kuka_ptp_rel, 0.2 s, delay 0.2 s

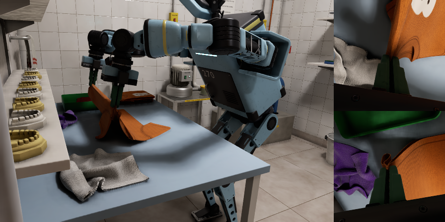R joints 120 25 -77 66 77 -92 -50, 678 -190 908, 18 1 -98, -98 1 -18, 3. L joints 136 26 -107 67 -81 76 -51, 682 203 908, 20 0 -98, -98 0 -20, 3. Torso joints 336. Base. Camera 906 1009 1129, -45 -85 -28, -89 46 3

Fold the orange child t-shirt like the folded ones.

R: PTP_REL {A1 2.22, A2 0.04, A3 0.22, A4 0.48, A5 -1.46, A6 1.26, A7 0.39}
R: GRIP(0.2)
L: PTP_REL {A1 2.43, A2 0.67, A3 0.10, A4 1.33, A5 -2.15, A6 -1.90, A7 1.21}
L: GRIP(0.2)
